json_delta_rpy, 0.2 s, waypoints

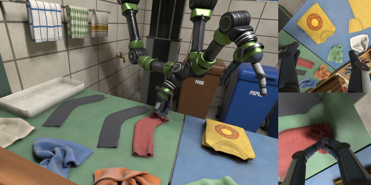R 408 158 833, 0 0 -100, -81 59 0, 0, tips 0 -13 145, 12 0 145, -12 -1 146. L 484 435 1082, 12 12 -99, 71 69 17, 126, tips 0 75 145, 12 -74 147, -12 -74 147. Base. Camera 1111 264 1273, -86 -29 -43, -36 93 8

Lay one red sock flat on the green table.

{"right": {"position": {"x": -0.1, "y": 0.0, "z": -0.2}, "thumb": {"thumb_x": 0.0, "thumb_y": -24.9, "thumb_z": 1.8}, "index": {"index_x": 0.0, "index_y": -21.7, "index_z": -14.2}, "middle": {"middle_x": 0.0, "middle_y": -23.2, "middle_z": -15.2}}, "left": {"position": {"x": 0.2, "y": -0.2, "z": 0.0}}, "base": {"forward": 0.1, "left": 0.0, "turn_left": 0.0}}
